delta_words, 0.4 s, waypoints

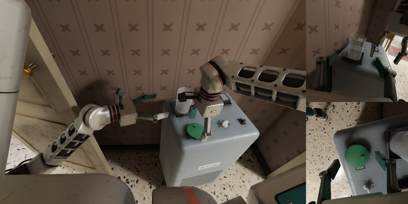R 184 518 362, 0 100 -1, -19 1 98, 104. L 27 471 442, 90 18 39, 40 1 -92, 109. Camera 1280, 0 72 70, 100 0 0

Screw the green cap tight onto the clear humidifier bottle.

R down 21 tipaway 0 L right 0
